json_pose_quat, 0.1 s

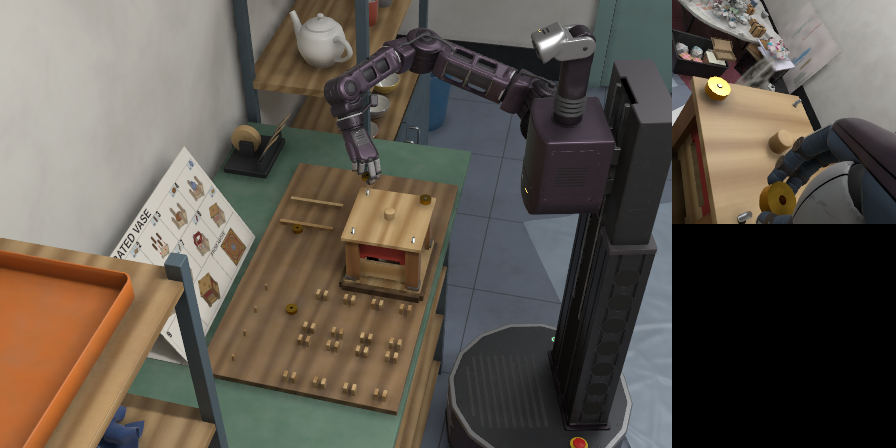R 483 -8 230, 1 0 -100, -45 89 0, 19, tips 13 26 104, 20 56 105, 5 58 105, -8 36 47, -18 35 42. Base. Camera 490 1536 1468, 3 -74 -67, -100 -1 -4
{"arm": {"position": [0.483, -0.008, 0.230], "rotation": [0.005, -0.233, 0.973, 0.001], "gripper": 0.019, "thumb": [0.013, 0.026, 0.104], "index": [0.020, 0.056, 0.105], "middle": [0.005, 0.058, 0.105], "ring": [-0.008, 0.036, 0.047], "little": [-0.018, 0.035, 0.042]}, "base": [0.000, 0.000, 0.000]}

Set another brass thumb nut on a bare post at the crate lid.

{"arm": {"position": [0.484, -0.008, 0.224], "rotation": [0.007, -0.233, 0.973, 0.004], "gripper": 0.004, "thumb": [0.014, 0.037, 0.100], "index": [0.019, 0.051, 0.103], "middle": [0.005, 0.051, 0.103], "ring": [-0.008, 0.035, 0.048], "little": [-0.018, 0.035, 0.043]}}
